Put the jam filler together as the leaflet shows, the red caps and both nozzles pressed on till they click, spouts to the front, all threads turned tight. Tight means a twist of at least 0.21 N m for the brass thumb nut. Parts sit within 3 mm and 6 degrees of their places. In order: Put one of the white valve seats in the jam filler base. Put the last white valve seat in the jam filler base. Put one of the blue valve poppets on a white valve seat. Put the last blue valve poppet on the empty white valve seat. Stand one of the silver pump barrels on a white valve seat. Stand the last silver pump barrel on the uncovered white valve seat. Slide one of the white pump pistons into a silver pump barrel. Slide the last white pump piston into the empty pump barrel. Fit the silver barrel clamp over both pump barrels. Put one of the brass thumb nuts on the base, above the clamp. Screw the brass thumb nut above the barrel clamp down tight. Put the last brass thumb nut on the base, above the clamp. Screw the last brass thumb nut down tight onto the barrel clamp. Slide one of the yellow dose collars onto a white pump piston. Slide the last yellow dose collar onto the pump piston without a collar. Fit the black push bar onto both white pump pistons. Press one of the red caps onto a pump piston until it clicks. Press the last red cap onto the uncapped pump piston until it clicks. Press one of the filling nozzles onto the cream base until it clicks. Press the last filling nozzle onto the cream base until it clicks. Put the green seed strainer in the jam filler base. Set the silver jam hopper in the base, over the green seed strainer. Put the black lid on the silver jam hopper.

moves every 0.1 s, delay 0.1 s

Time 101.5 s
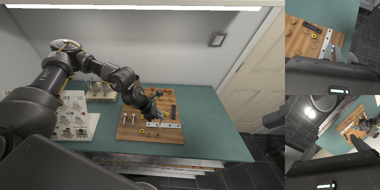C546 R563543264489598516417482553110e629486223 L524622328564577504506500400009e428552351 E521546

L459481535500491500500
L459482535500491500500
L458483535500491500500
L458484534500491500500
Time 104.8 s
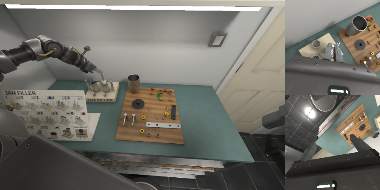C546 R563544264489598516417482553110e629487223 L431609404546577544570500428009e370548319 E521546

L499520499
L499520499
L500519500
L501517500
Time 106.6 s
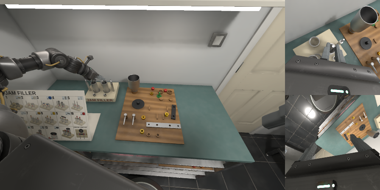C546 R563544264489598516417482553110e629487223 L431622404546577545570500429017e370553319 E521546

Le502489501
Le503488502
Le504488503
Le504488503
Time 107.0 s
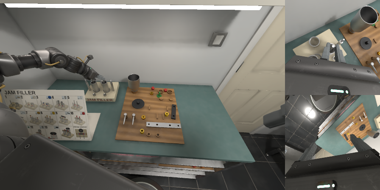C546 R563543264489598516417482553110e629486223 L431621404546577545570500428017e371548320 E521546

Le504489503
Le504489503
hold
hold
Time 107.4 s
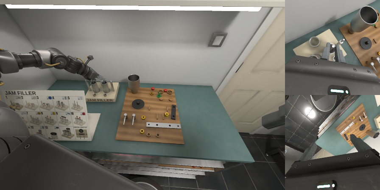C546 R563544264489598516417482553110e629487223 L431622404546577545570500428017e372544321 E521546

hold
hold
L500490500
L501480499
L506470496499502500500e496498495
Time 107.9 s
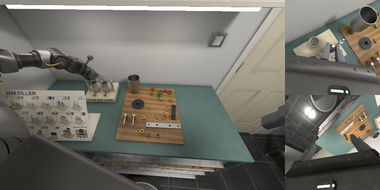C546 R563544264489598516417482553110e629487223 L431621404546577545570500429017e372544320 E521546

L513467491499503501500e497500496
L525473483498506502500e501497500
L537484475498508503500e507493506
L544498470497510503500
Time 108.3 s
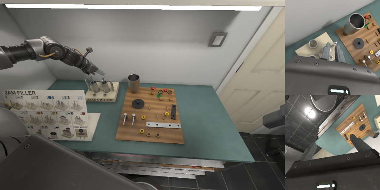C546 R563543264489598516417482553110e629486223 L436608401547578542567500426017e371542319 E521546

L546508469497510503500
L546515468497511504500
L546518468497511504526
L545521469497511503500
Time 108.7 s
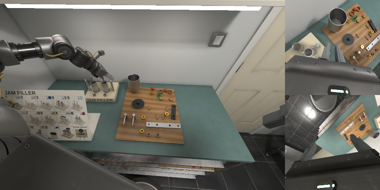C546 R563543264489598516417482553110e629486223 L454610388548582532556500417017e376540324 E521546

L545522469498510503500e527498522
L544523469498510503500e532495523
L543522469498510504500e533498523
L543523470498510504500e538503524
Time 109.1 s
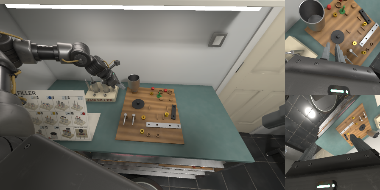C546 R563543264490598516417482553110e629487223 L473619375548585522543500410017e388538333 E521546

L544522470499510504500e539503523
L543523470499510503500e544505522
L543523469499510503500
L542523469498510504500
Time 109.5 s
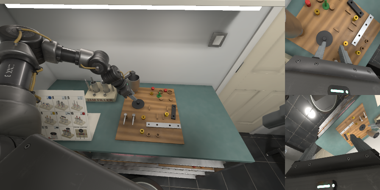C546 R563543264489598516417482553110e629486223 L490629363545588514530500405043e404540343 E521546

L542522470499510504500
L543522470499510504500
L542522471500510504500e556510510
L543523470500510504500e558511507
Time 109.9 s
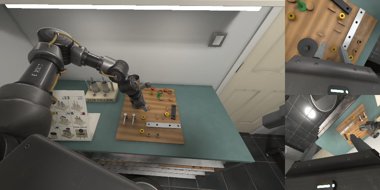C546 R563543264489598516417482553110e629486223 L510639349541591505514499401043e431545351 E521546

L542523470500510504500e558512503
L539520473500509503500
L534518476500508503500
L526514481500506502500
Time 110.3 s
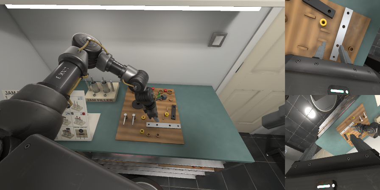C546 R563544264489598516417482553110e629487223 L525648339537593500502500400043e449549352 E521546

L518510487500504502500
L509505493500502501500
hold
hold
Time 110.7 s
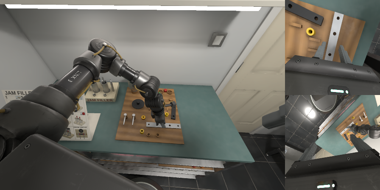C546 R563544264489598516417482553110e629487223 L533652333534594498495500400043e460553350 E521546

hold
hold
L500508501
L500516501500501500500
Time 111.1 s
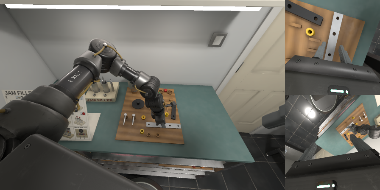C546 R563544264489598516417482553110e629487223 L533652333534594498495500400043e460553350 E521546

L499518501
L500515501
L500509500
hold
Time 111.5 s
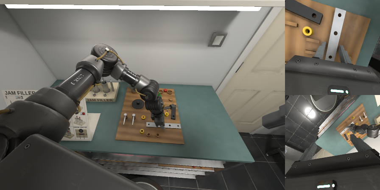C546 R563544264489598516417482553110e629487223 L533659334534594498494500400043e461558350 E521546

L500500500501500500500
L500500500501500500479
hold
L499500500
